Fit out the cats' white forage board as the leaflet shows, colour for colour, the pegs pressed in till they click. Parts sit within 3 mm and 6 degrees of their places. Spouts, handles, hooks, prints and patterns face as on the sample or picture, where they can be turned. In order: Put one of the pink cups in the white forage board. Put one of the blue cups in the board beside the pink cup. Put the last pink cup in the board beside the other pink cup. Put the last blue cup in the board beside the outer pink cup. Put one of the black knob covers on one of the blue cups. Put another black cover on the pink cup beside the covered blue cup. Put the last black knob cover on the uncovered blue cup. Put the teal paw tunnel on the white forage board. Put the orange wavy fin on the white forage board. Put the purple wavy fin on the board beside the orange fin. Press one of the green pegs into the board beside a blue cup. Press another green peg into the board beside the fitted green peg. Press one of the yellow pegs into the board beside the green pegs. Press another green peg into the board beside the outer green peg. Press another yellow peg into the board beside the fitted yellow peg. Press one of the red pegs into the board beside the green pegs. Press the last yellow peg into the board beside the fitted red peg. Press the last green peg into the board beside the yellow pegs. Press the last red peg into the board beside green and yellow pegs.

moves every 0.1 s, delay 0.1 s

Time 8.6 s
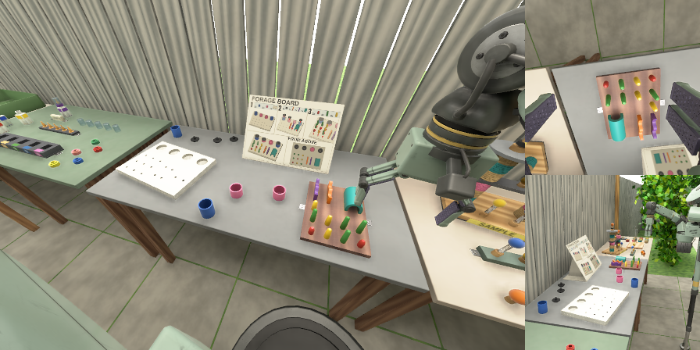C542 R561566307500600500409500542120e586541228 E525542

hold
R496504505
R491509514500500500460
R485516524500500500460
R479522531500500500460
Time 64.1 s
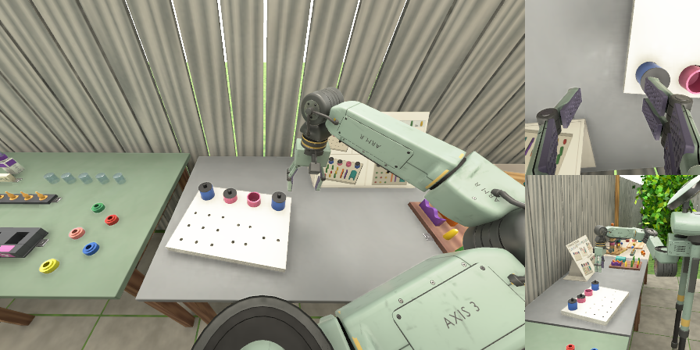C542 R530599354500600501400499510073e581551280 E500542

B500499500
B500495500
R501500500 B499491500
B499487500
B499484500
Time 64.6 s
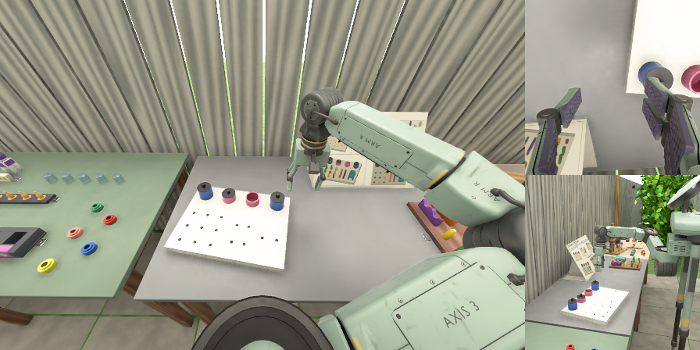C542 R530599354500600500400500510073e581551280 E500542

B499480500
B498476500
B498473500
B498471500
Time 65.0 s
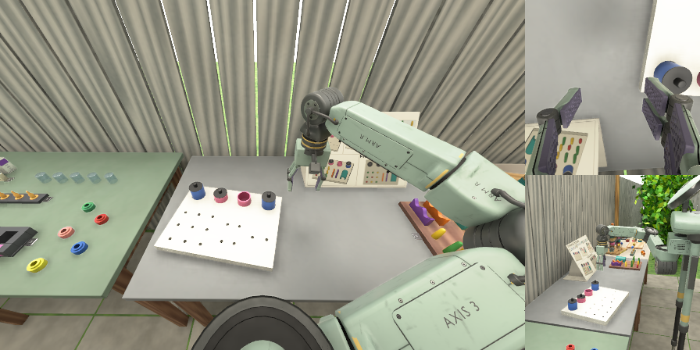C542 R530599354500600500400500510073e581551280 E500542

B498469500
B498466500
B498463500
B497461500
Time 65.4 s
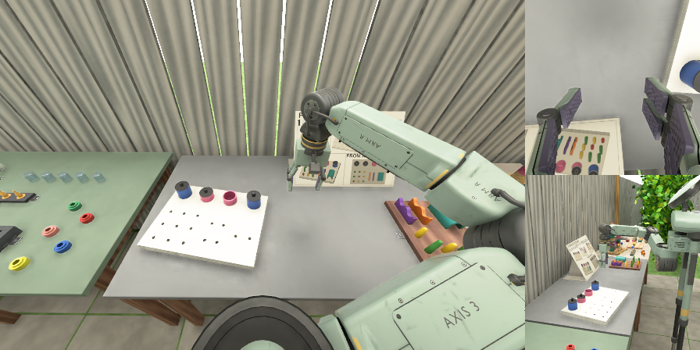C542 R530599354500600500400500510073e581551280 E500542

B497459501
B497459501
B497458500
B497456500
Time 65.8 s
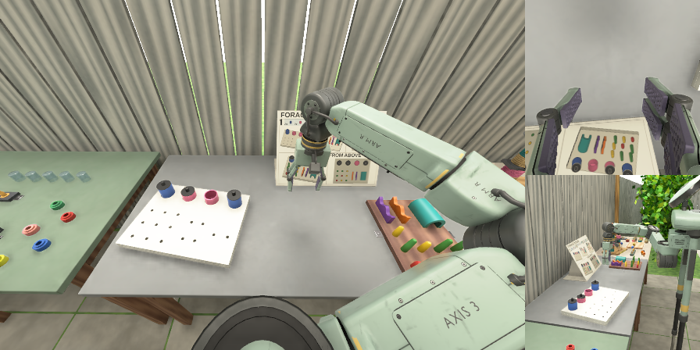C542 R530599354500600500400500510073e580551280 E500542

B497456500
B497456500
B497456500
B497457500
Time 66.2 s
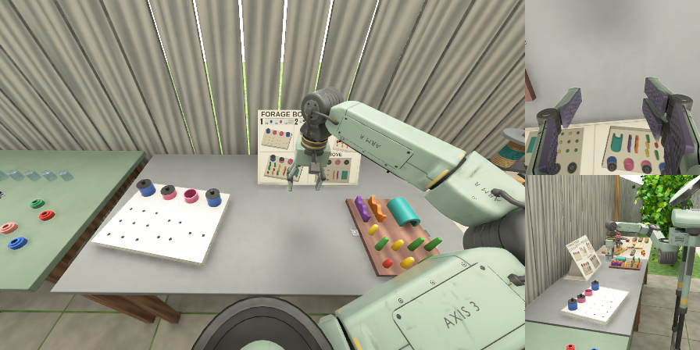C542 R530599354500600500400500510073e581551280 E500542

B497457500
B497459500
B497461500
B497463500
